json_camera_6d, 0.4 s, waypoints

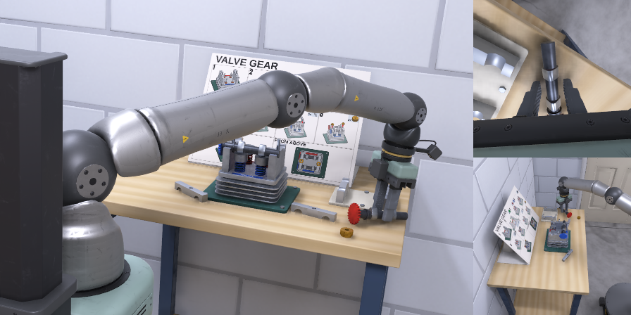R 312 116 1479, -18 95 25, 34 30 -89, 32. Camera 545, 8 -95 -29
{"arm": {"position": [0.312, 0.116, 1.479], "rotation": [0.924, 0.070, 0.376, 0.340, 0.301, -0.891], "gripper": 0.032}}

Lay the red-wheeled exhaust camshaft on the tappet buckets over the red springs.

{"arm": {"position": [0.312, 0.117, 1.479], "rotation": [0.924, 0.070, 0.376, 0.340, 0.301, -0.891], "gripper": 0.000}}
